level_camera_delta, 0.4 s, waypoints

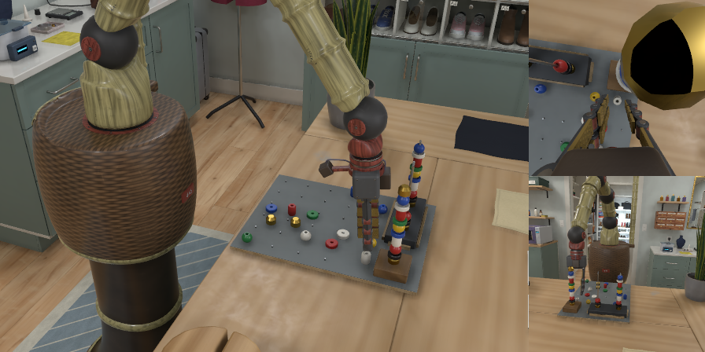R 219 748 950, 11 99 -2, -17 0 -99, 32. Base. Camera 833, 0 53 85, 100 0 0

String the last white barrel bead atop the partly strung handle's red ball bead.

R501539499500500500500 B500500500
